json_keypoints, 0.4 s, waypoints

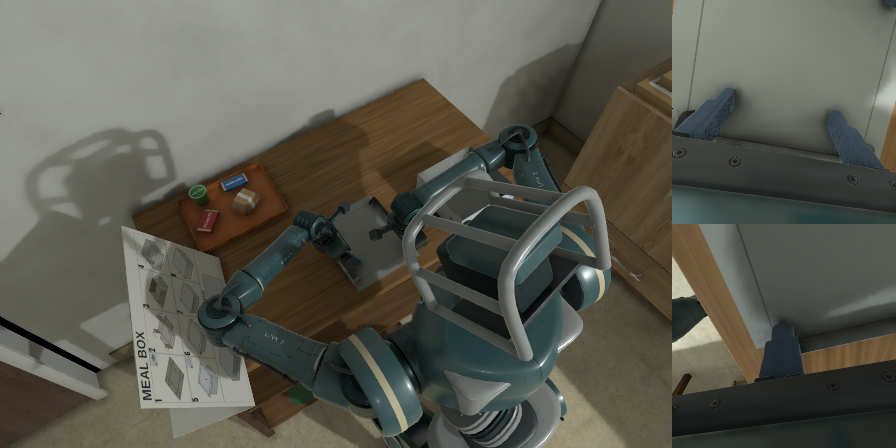R 359 -88 16, 5 -10 -99, 100 2 5, 0. L 447 55 15, 1 -42 -91, -100 -1 0, 100. Base. Camera -115 317 1075, 51 -22 -83, -50 -86 -8
{"right": {"points": [353.4, -76.0, 135.4, 349.3, -87.9, 15.6, 369.3, -87.5, 16.6]}, "left": {"points": [446.4, 105.7, 124.1, 387.1, 54.2, 15.4, 507.1, 55.9, 15.3]}, "base": [0.0, 0.0, 0.000]}

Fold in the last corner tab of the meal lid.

{"right": {"points": [386.2, -94.1, 137.9, 376.1, -93.8, 17.9, 396.1, -93.5, 17.9]}, "left": {"points": [446.4, 105.6, 117.5, 385.9, 54.8, 9.0, 506.3, 56.5, 7.9]}, "base": [0.0, 0.1, 0.000]}
